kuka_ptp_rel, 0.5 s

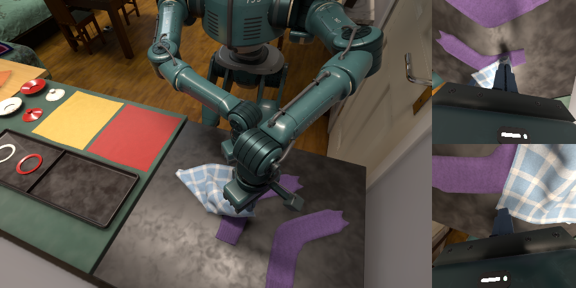R joints 81 -16 -89 53 -99 88 23, 465 147 809, -1 0 -100, 71 -70 -1, 0. L joints 102 22 -113 54 110 -82 86, 610 206 892, 0 0 -100, 84 -54 0, 2. Torso joints 303. Base. Camera 833 240 1414, -55 -26 -79, -36 93 -5

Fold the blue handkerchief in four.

R: PTP_REL {A1 -2.17, A2 0.35, A3 -1.81, A4 1.47, A5 -1.05, A6 -1.96, A7 -2.70}
R: GRIP(28.0)
L: GRIP(4.2)
